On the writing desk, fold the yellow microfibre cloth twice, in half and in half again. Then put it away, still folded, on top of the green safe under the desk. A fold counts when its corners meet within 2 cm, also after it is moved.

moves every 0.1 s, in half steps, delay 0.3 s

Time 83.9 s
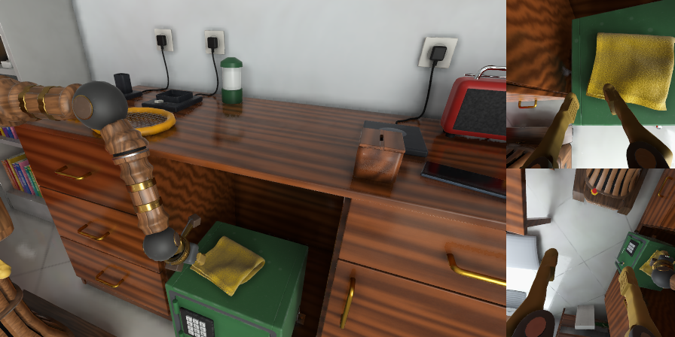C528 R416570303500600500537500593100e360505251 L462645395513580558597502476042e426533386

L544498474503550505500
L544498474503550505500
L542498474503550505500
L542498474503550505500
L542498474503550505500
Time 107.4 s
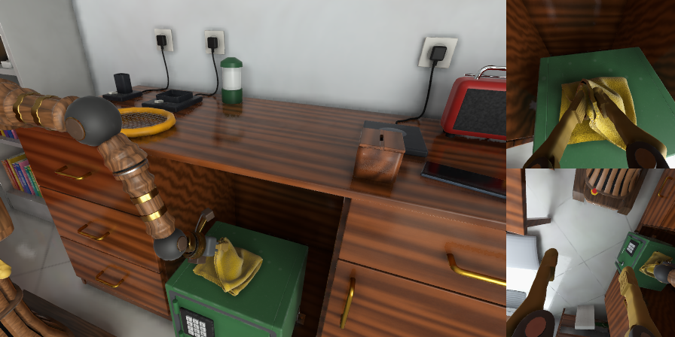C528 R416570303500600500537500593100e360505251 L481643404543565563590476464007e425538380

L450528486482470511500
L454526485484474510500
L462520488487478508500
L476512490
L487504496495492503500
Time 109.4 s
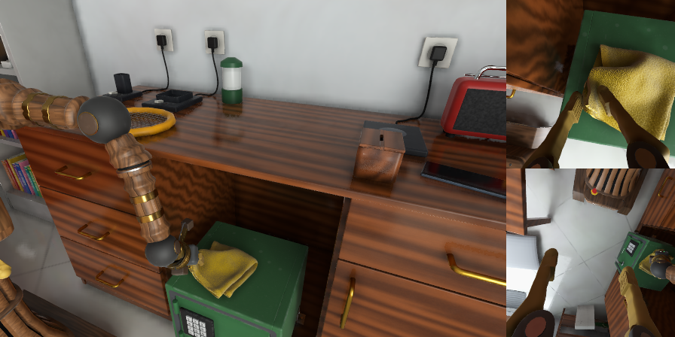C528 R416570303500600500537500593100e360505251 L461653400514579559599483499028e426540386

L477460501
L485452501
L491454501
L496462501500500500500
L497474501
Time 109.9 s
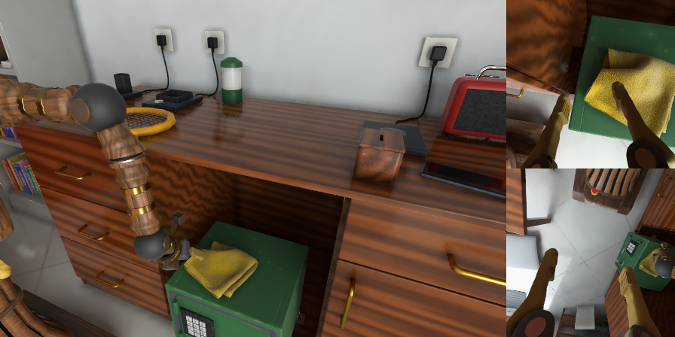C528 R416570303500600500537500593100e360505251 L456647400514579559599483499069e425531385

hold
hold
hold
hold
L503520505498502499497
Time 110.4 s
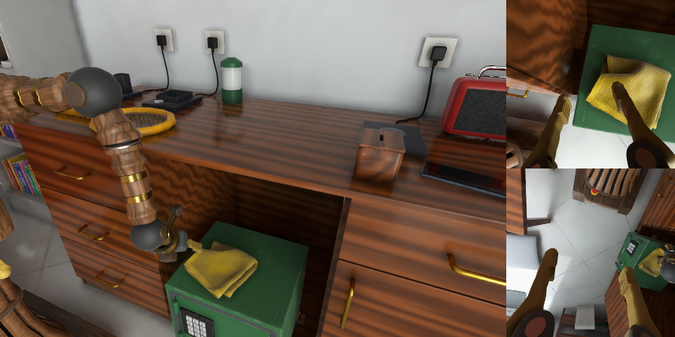C528 R416570303500600500537500593100e360505251 L456642400514580559599483499069e425526385

L507544511494502498496
L510560514494502498500
L510562514495502496500e510578509
L506556508495502496500e508572509
L503548505e504566508
L499534502498502499500
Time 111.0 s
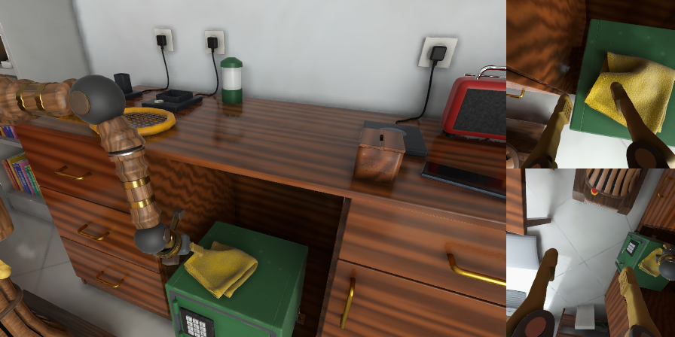C528 R416570303500600500537500593100e360505251 L457647401515581557598483499065e426531386

L497520501500502500495
L500508500499502497500
L503500499500500494489
L506498500499500491500
L506498500499500491489
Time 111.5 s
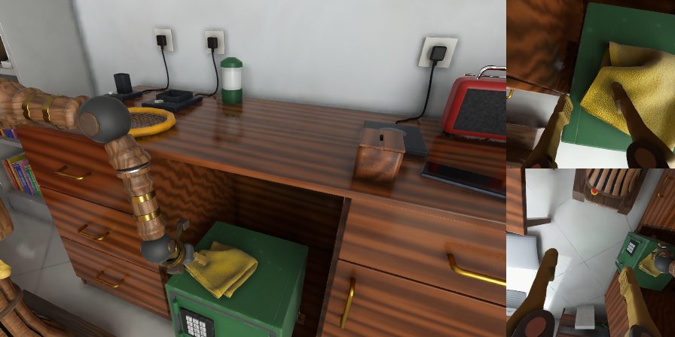C528 R416570303500600500537500593100e360505251 L458657402516581556598482498060e426540386

L508498501499500491500
L506498500501500492500
hold
hold
hold
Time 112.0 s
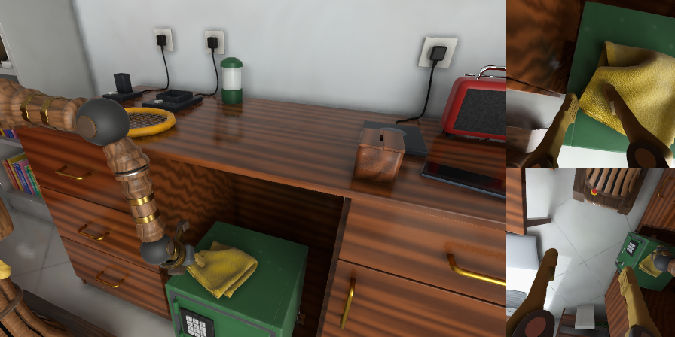C528 R416570303500600500537500593100e361505251 L460657402520581555597477498042e426540385

hold
L499494502499502508500
L501492503498502518497
L503490503500500525500
L503492503501500528490
L506494502501500523490
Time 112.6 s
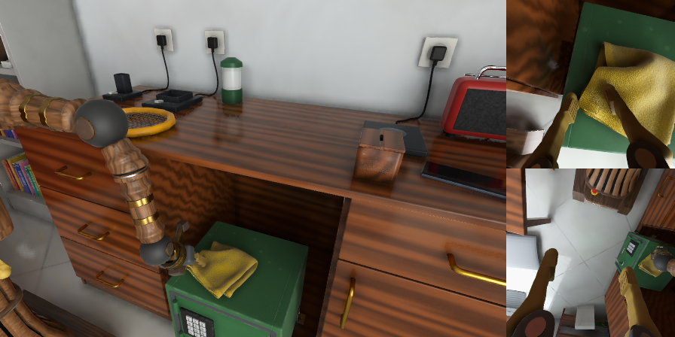C528 R416570303500600500537500593100e361505251 L460657402521580556597476498042e426541384

L508494501500500519500
L506496502
hold
hold
L498498499500500500497
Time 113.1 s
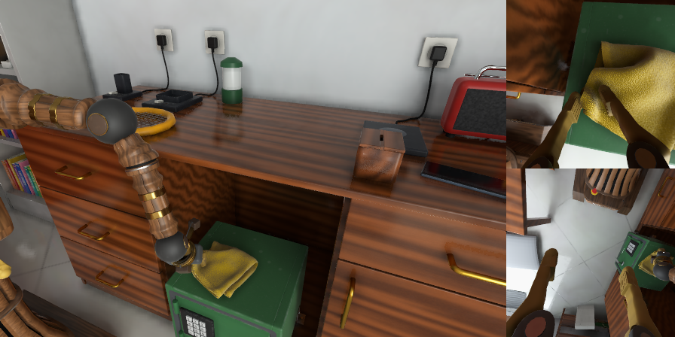C528 R416570303500600500537500593100e360505251 L462656402507583556600493498029e427542391

hold
hold
hold
hold
hold
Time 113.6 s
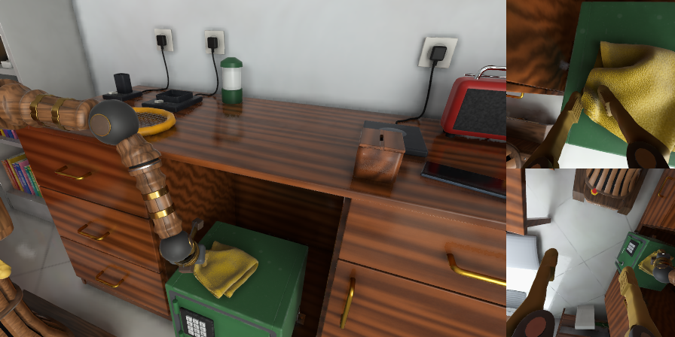C528 R416570303500600500537500593100e360505251 L463656402505583556600495498026e428543392

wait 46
L496492501
L496488501
L497484501
L501486503
L501488503
hold
hold
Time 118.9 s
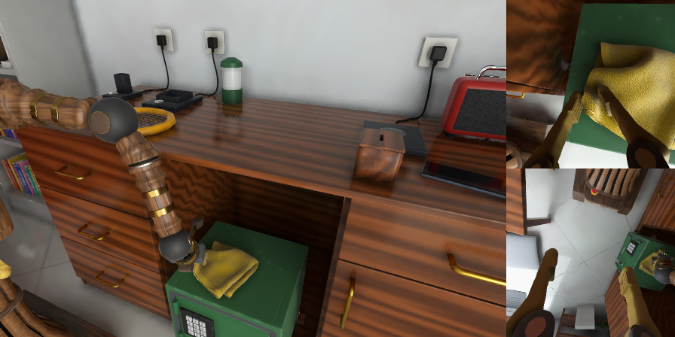C528 R416570303500600500537500593100e360505251 L463655402505583556600495498026e428542392

L497498501500500500497
hold
hold
hold
hold
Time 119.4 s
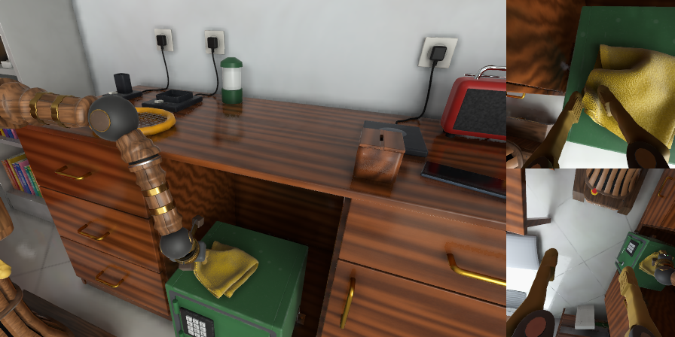C528 R416570303500600500537500593100e360505251 L463654402505583556600495498023e428541392

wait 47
L494492500500500500497
L492486499500500500505
L489478501
L489474501
L489472501
L489476501
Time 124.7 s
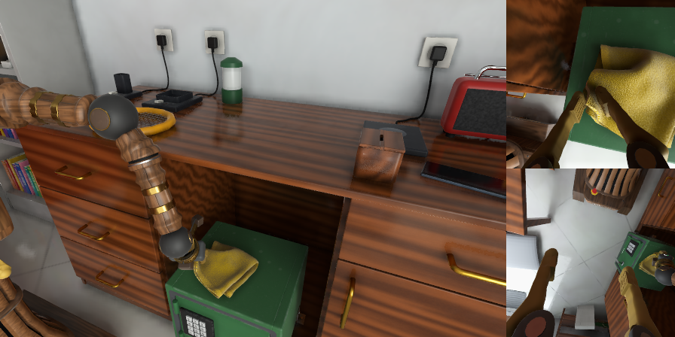C528 R416570303500600500537500593100e360505251 L463653402505583556600495498018e428540393

L493482502
hold
L497494501
hold
hold
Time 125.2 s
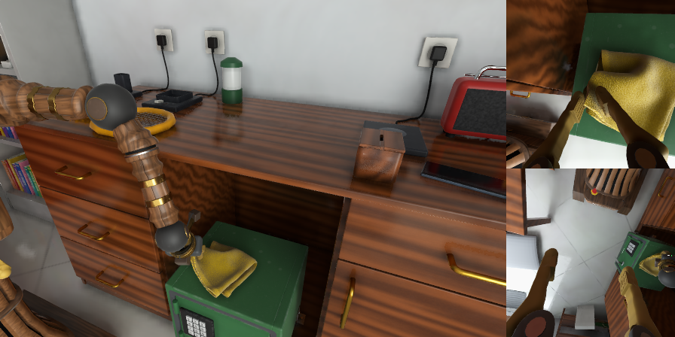C528 R416570303500600500537500593100e361505251 L461649402505583556600495498018e428535393

L496496501
L494494500500500500504
L491488501
L491486501
L491484501e501508504
L491486501e502512507
hold
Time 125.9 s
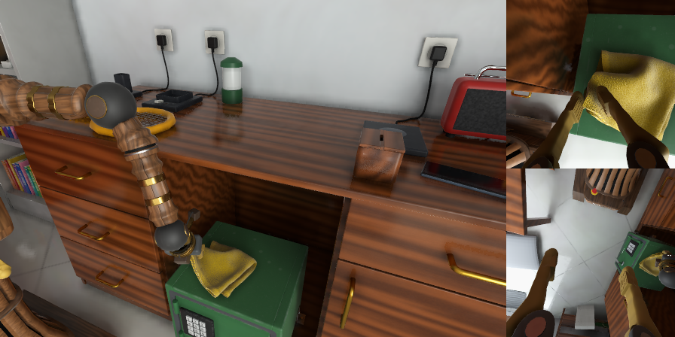C528 R416570303500600500537500593100e360505251 L461648402505583556600496498022e428534393

hold
L497496501
hold
hold
L497508503502500492500
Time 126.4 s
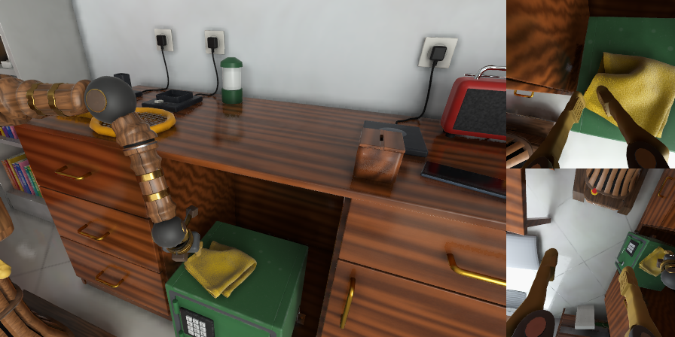C528 R416570303500600500537500593100e360505251 L460646402504583556600496498022e427532394

L494518504505500485516
L491532508507500477500
L491540508508500475538
L494544506506500481500
L495542503504500489500
L497532501
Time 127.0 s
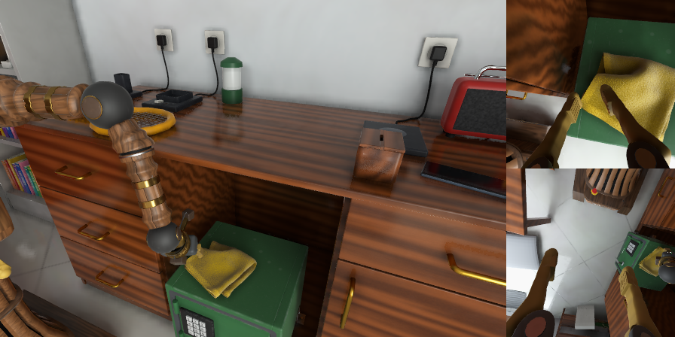C528 R416570303500600500537500593100e360505251 L459649403511581558599487498042e427534390

L497522501501500496497
L499510502499500496500
L502504501499502496493
L504498501500502494500
L504498499499500496496
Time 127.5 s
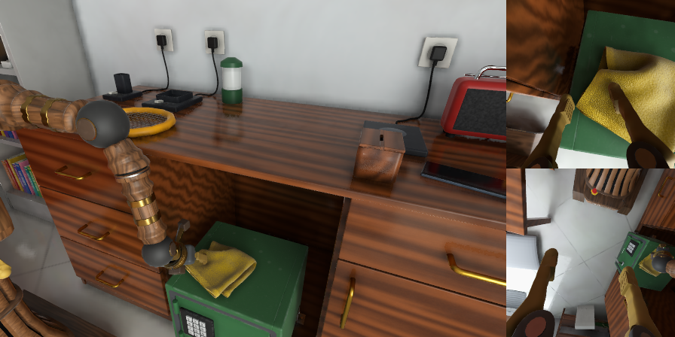C528 R416570303500600500537500593100e360505251 L459657403517578560598480498057e426541385

L504496501501500504500
L502494501499500516497
L502490501500500527500
L501488503500500534497
L502488501501500536500
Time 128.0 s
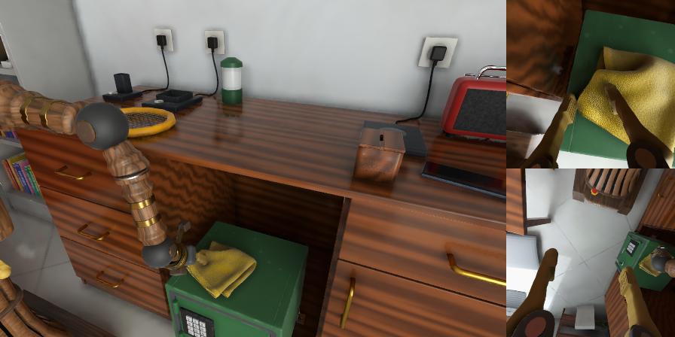C528 R416570303500600500537500593100e360505251 L460657403518578560598479498045e426542384

L504488501501500534497
L504488501501500528500
L504490501499500521500
L502492501500500513500
hold
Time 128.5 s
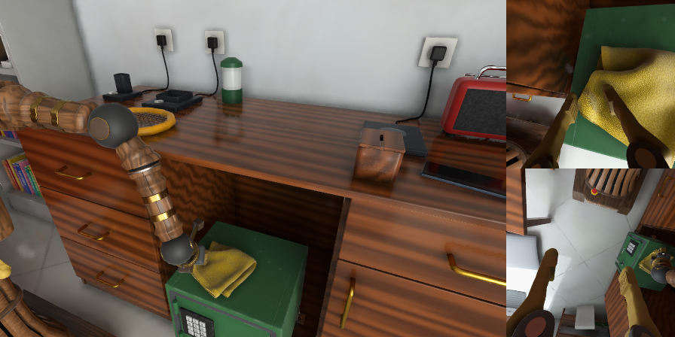C528 R416570303500600500537500593100e360505251 L462655403499580560600503498039e427544391

hold
L497496501500500500497
hold
hold
hold
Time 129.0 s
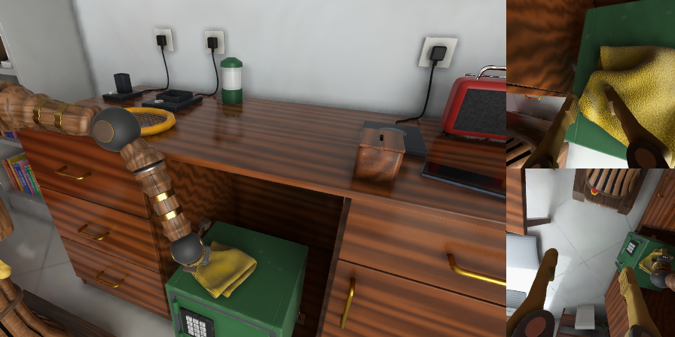C528 R416570303500600500537500593100e360505251 L462654403493579560599510498039e427547393

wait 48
L495496503507502504500
L495492503512502508505
L494490500510502514500
L496486501506502515500
hold
hold
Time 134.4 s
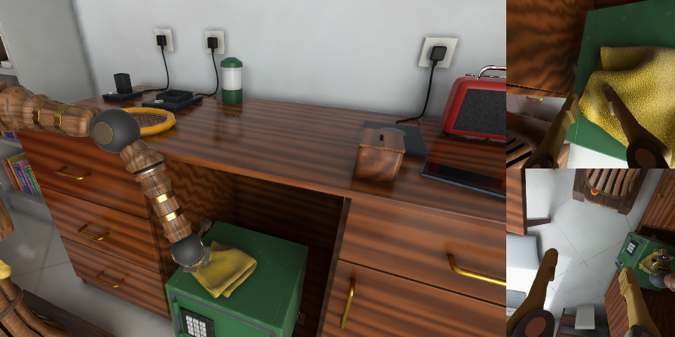C528 R416570303500600500537500593100e360505251 L462654403491577563599513498040e427548392

hold
hold
L496496501500500500500
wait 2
L494496500495498490500
L489496501490498480504
L485496501489498469500e504470506
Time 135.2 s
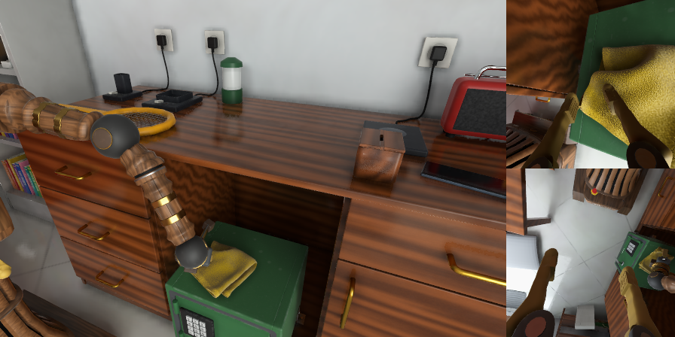C528 R416570303500600500537500593100e360505251 L462653403487575565598519498041e427550392

L483498501493500464507
L483502501496500461500
L483506501497500463507
L487512500498500468500
L492518499499500472500
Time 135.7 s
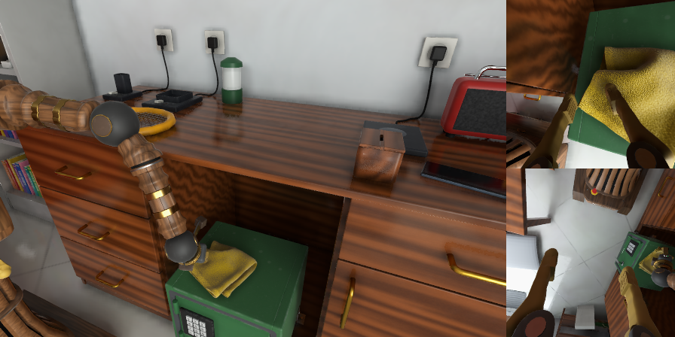C528 R416570303500600500537500593100e360505251 L460653403497579561600505498050e428543393

L494518500501500479500
L496516501500500487496
L500510500501500492500
L503504503500500494493
L504502501501500492500
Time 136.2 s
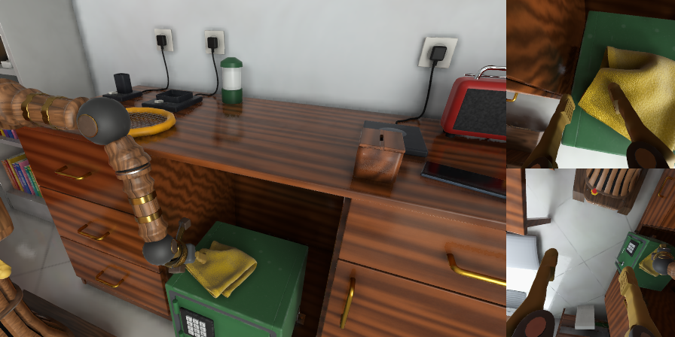C528 R416570303500600500537500593100e360505251 L459656403515579560598482498057e426540385

L506498500500500494495
L504496499500500506500
L504492501499500521500
L502488501500500532500
L501486503499500535495
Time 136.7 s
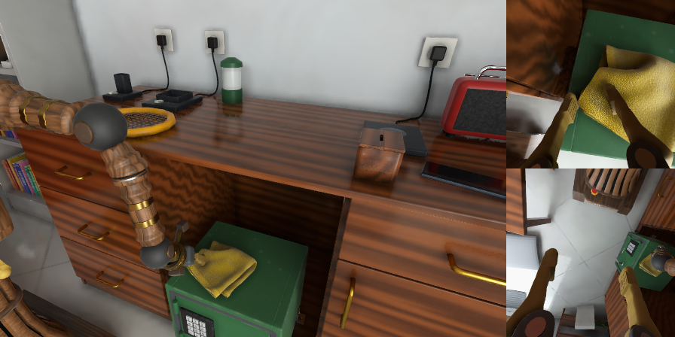C528 R416570303500600500537500593100e360505251 L460657403519577560597477498043e425542383

L502486501500500534500
L503486503499500529495
L503488503499500521500
L501488503500500513494
L499488502501500503500
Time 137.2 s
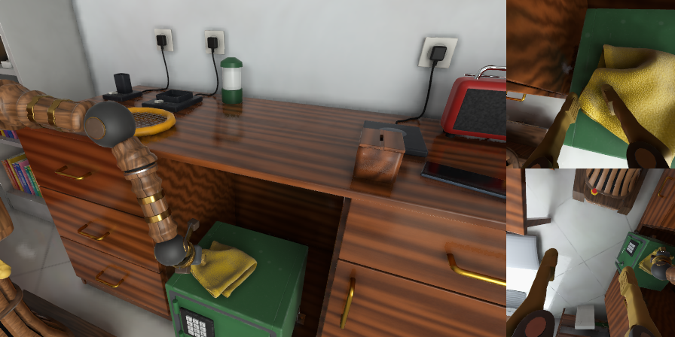C528 R416570303500600500537500593100e360505251 L461655403504580560600496498038e427543390

L497488501
hold
hold
hold
hold
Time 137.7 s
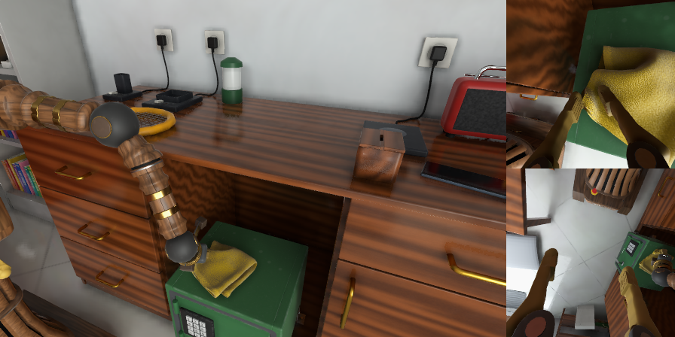C528 R416570303500600500537500593100e360505251 L462653403497580560600505499027e427544392

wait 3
L498498499501500498496
L502498501501500498490
L506498500
L506498500500500500492
L506498500
L506498502
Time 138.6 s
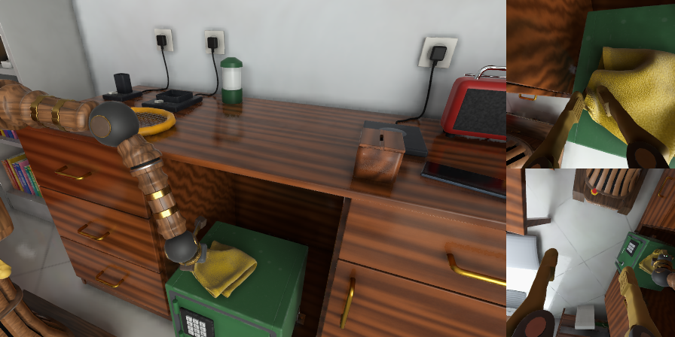C528 R416570303500600500537500593100e360505251 L462653403497580560600504499017e427544392

hold
hold
hold
L497496501501502498497
hold
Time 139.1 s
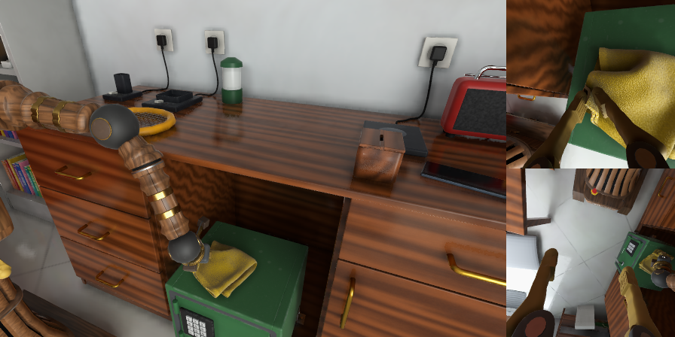C528 R416570303500600500537500593100e360505251 L464653403497580560600505499009e427545392

hold
hold
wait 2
L498496499500500500490
hold
hold
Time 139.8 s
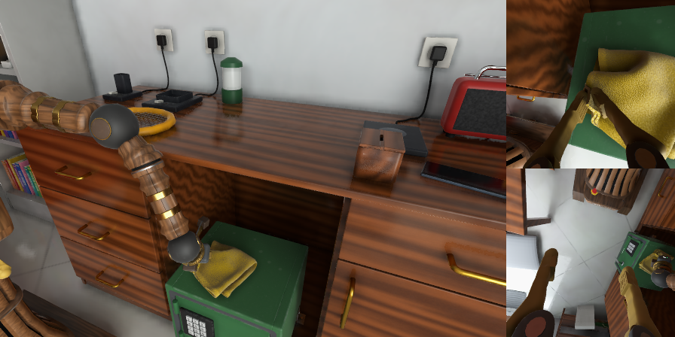C528 R416570303500600500537500593100e360505251 L464653403498579561600504498005e427545392

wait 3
L497492501
L499486504
L502476507
L505470510
L506466513e503502518
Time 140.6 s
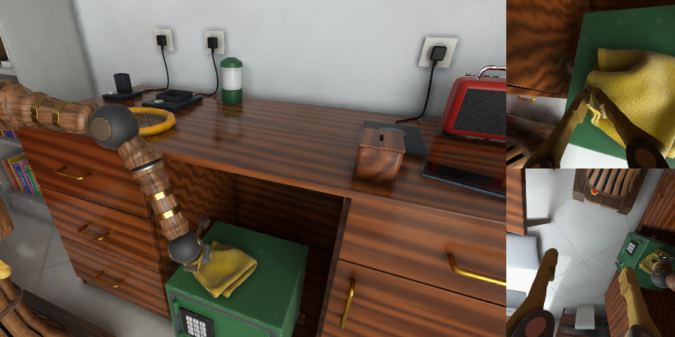C528 R416570303500600500537500593100e360505251 L464653403498579561600504498005e427545392

L506468513e503506516
Le501512511
hold
hold
hold
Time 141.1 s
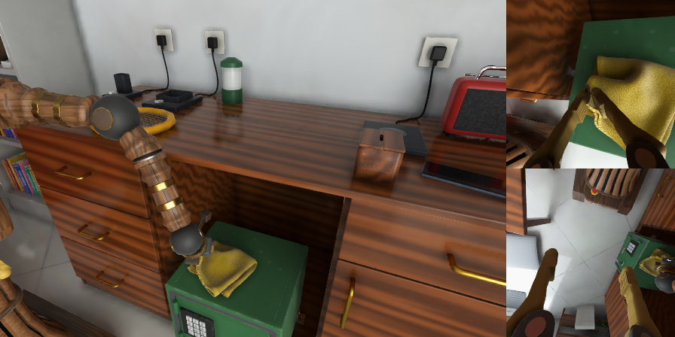C528 R416570303500600500537500593100e360505251 L465648405498580561600504498005e428540395

L503492505502506494500
L506486508506512487500
L511478512513520479500
L512472514517526474500
L515468518518530472500
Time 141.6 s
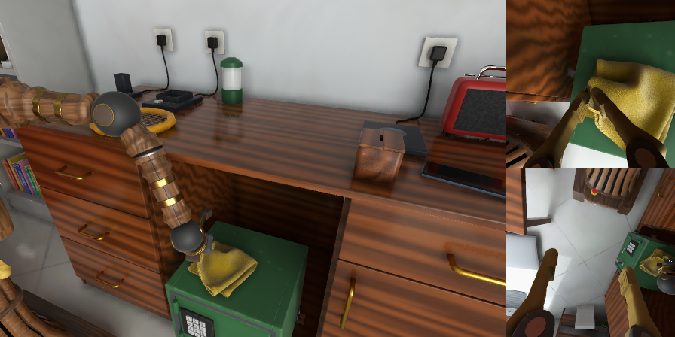C528 R416570303500600500537500593100e360505251 L466647405500579561600503497005e428539395

L517468518518532470500
L518468516520532471500
L517468518520532471500
L520468521521532473500
L522468528525532475500
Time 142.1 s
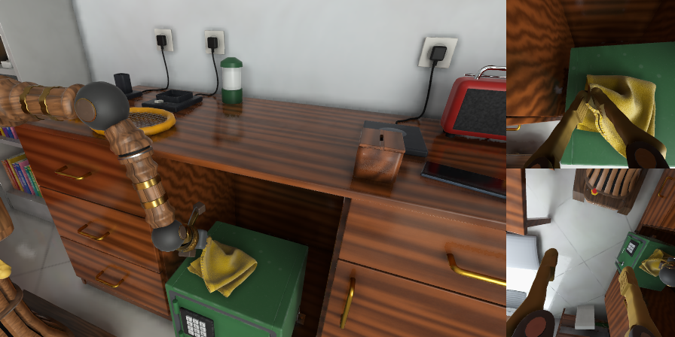C528 R416570303500600500537500593100e360505251 L470641409529568568596485475004e425532385

L527468534528532480500
L529468539529532482500
L531468542531530483500
L532470544533528481500
L535470547535522478500
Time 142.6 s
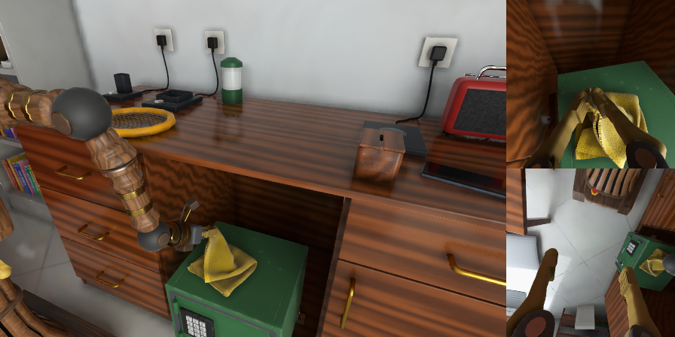C528 R416570303500600500537500593100e360505251 L475635414552551569585476453004e423533376

L536472550533516475500
L533478547530510474500e501572515
L525482540525504476500
L514488528
L506492515509500492500
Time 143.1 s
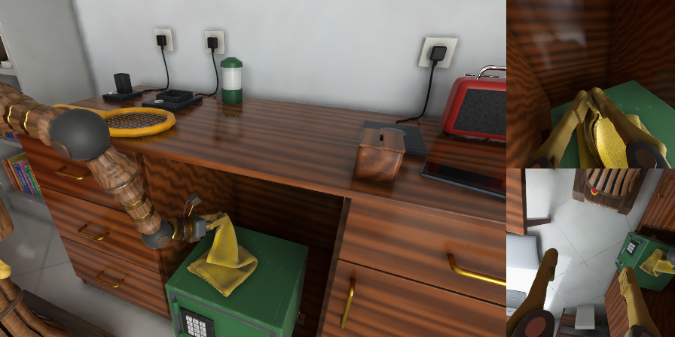C528 R416570303500600500537500593100e360505251 L482629423569526568572478435004e421542372

hold
L497498501
hold
hold
hold
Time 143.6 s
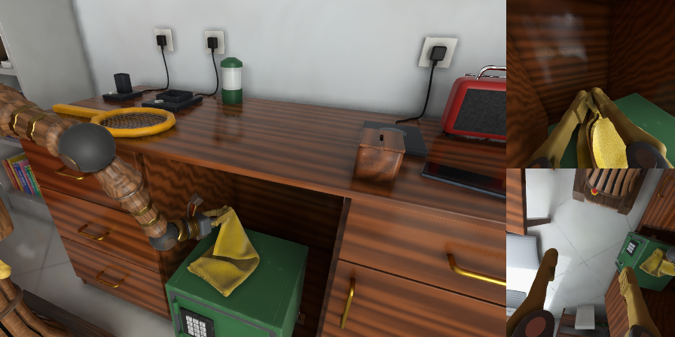C528 R416570303500600500537500593100e360505251 L485628428571513569570478432004e421549374

hold
L500490487496502505500
L501480471491502508500
L503468453487500513500
L505464441482498515500
L503464432479496518500
L501468427477494518500
L496476423478488516500e497450503
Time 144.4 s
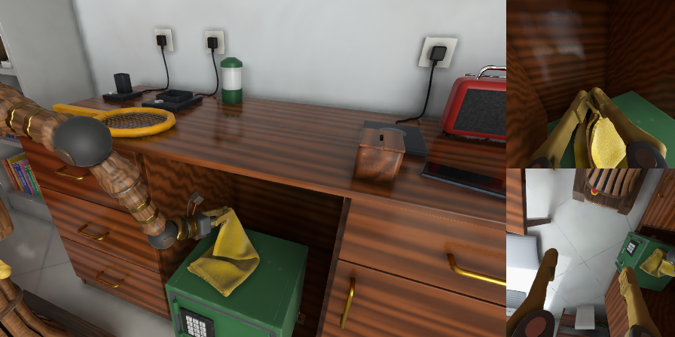C528 R416570303500600500537500593100e360505251 L486626424571519568570478432004e421544373

L492484422477486513500
L491490430479484512500
L491492442482486511500
L493494464
hold
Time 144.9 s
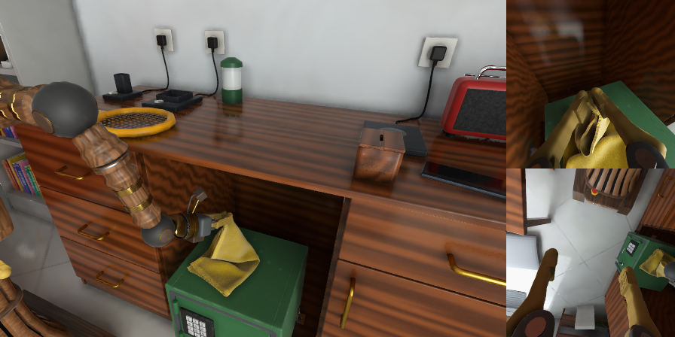C528 R416571303500600500537500593100e360505251 L486620408564537568577477440004e419529370

L496498494
hold
hold
hold
hold
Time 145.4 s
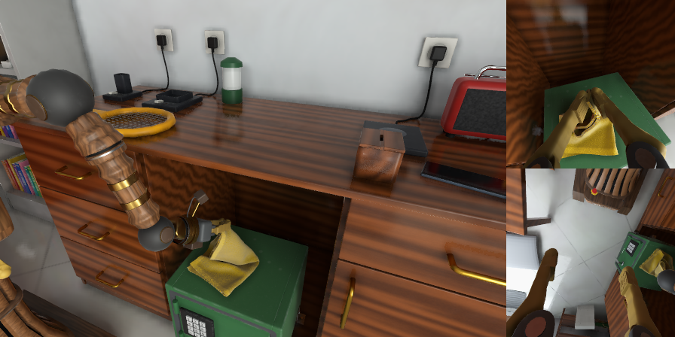C528 R416570303500600500537500593100e360505251 L485619401557546568581477447004e419525371

L497498495496492501500
L497500489491486503500
L497500478485476506500
L497502472481470506500
L496502467479466506500
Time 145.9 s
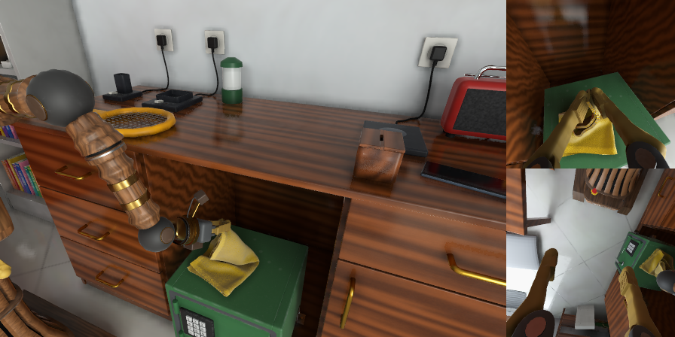C528 R416570303500600500537500593100e360505251 L485619400556546569582476449004e419525371

L496506467479466506500
L495508465479466508500
L495510465479468508500
L495510469481470506500
L495508475486476504500
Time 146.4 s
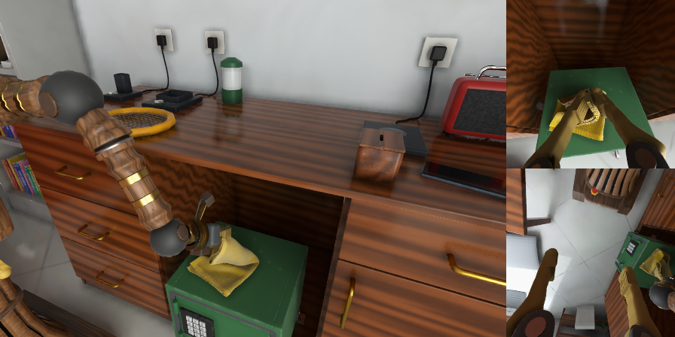C528 R416570303500600500537500593100e360505251 L486620394539558572592475471004e421526375

L495504484491484503500
hold
hold
hold
hold
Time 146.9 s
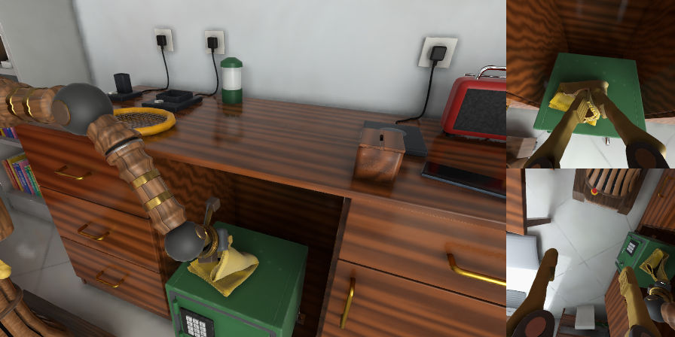C528 R416570303500600500537500593100e360505251 L485622388523567571597477490004e423532377

hold
hold
hold
hold
hold
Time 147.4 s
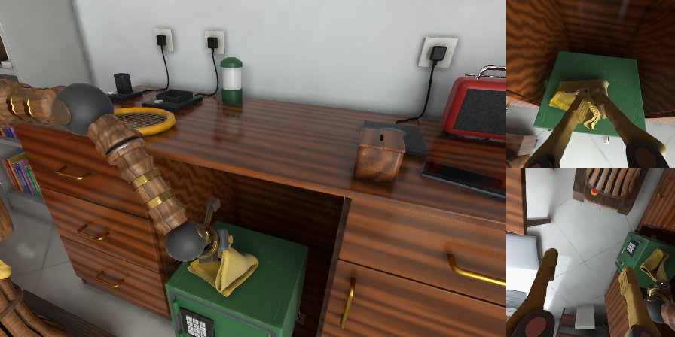C528 R416570303500600500537500593100e360505251 L485622388523567571597477491004e423532377

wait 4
L496504511503508499500
L496510524508518496500
L498516537513528494500
L497520547515536492500e500518494
L497524554517538493500e501524496
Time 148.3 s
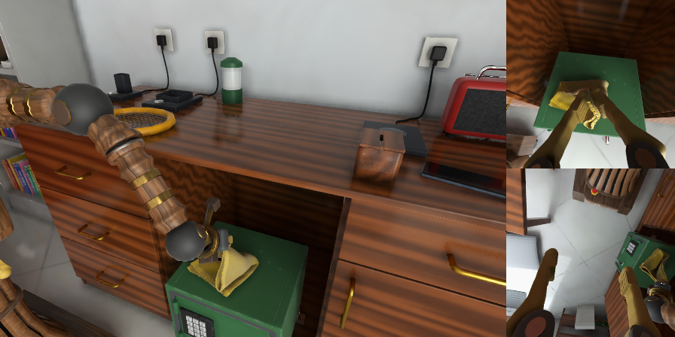C528 R416570303500600500537500593100e360505251 L485623388523567571597477490004e423532377

L493528559516536495500
L492528563516530495500
L490526564515522494500
L489522560512516496500
L490518549509512497500
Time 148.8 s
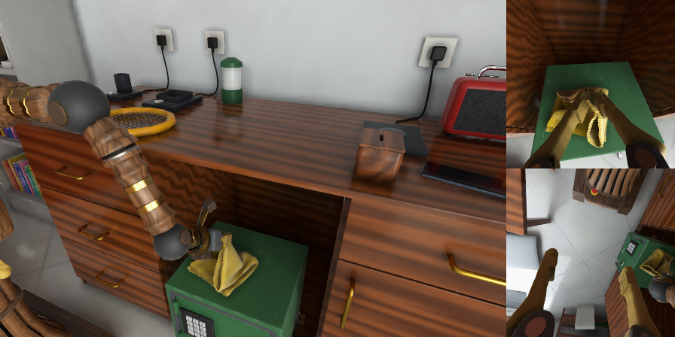C528 R416570303500600500537500593100e360505251 L486627397542558570591475466004e422531376

L492510531
hold
hold
hold
L497498501
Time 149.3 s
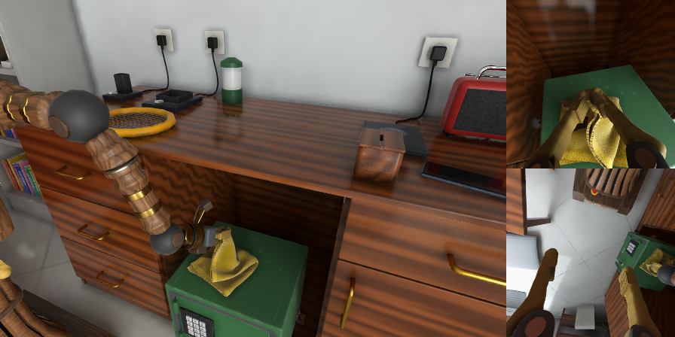C528 R416570303500600500537500593100e360505251 L484633409552551568585476453004e422535374

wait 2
L491498510
L484496518
L477500526
L471504531498498499500
L474510529
